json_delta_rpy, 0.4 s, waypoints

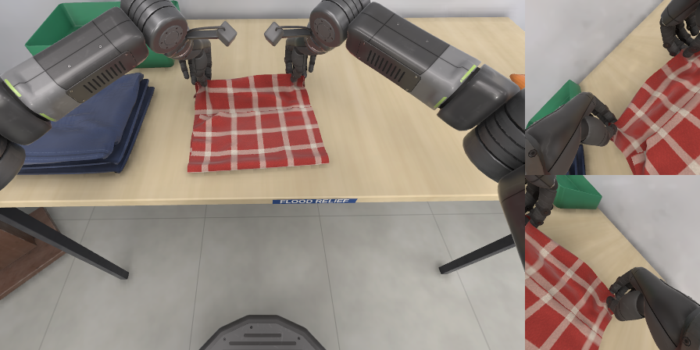R 700 -76 59, 5 0 -100, 96 27 5, 0, tips 17 49 120, 21 61 126, 4 56 124, -12 54 122, -28 56 109. L 675 134 67, 5 1 -100, -99 11 -5, 0, tips 12 -46 121, 18 -54 126, 3 -54 125, -13 -48 122, -28 -50 109. Base. Head 0 46. Camera 160 0 444, 56 0 -83, 0 -100 0

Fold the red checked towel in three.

{"right": {"position": {"x": -12.5, "y": -1.6, "z": 11.6}, "rotation": {"roll": 0.0, "pitch": -0.4, "yaw": -1.3}, "thumb": {"thumb_x": 1.4, "thumb_y": 17.5, "thumb_z": -9.2}, "index": {"index_x": -0.8, "index_y": -18.0, "index_z": -7.1}, "middle": {"middle_x": 1.1, "middle_y": -4.4, "middle_z": -2.1}, "ring": {"ring_x": 0.0, "ring_y": -0.1, "ring_z": 0.0}, "little": {"little_x": 0.1, "little_y": 0.0, "little_z": 0.0}}, "left": {"position": {"x": -3.2, "y": 0.3, "z": 1.0}, "thumb": {"thumb_x": 6.9, "thumb_y": -22.0, "thumb_z": -11.5}, "index": {"index_x": 1.7, "index_y": 16.9, "index_z": -7.6}, "middle": {"middle_x": 1.5, "middle_y": 8.1, "middle_z": -3.8}, "ring": {"ring_x": 0.0, "ring_y": -0.4, "ring_z": 0.0}, "little": {"little_x": 0.1, "little_y": 0.0, "little_z": 0.0}}}
